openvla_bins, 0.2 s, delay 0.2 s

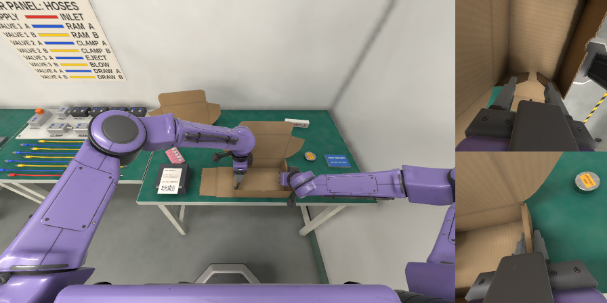R 251 103 774, 1 -2 100, 100 2 -1, 14. L 45 86 726, 0 59 81, -1 81 -59, 60. Base. Head 0 52. Camera 700, 0 -62 -79

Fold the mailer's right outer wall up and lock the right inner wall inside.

129 129 129 128 133 124 78 128 128 128 128 128 128 163 128 128 128 128 128
